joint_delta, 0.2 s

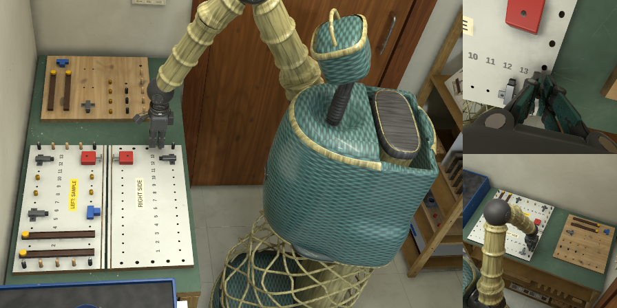R joints 153 -7 3 130 14 -23 -16, 559 -173 53, 1 0 -100, 15 -99 0, 8. Torso joints 579. Base. Camera 479 1203 1472, -9 -69 -72, -99 -1 14

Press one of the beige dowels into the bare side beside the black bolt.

R492501501500501508500492 B500500500
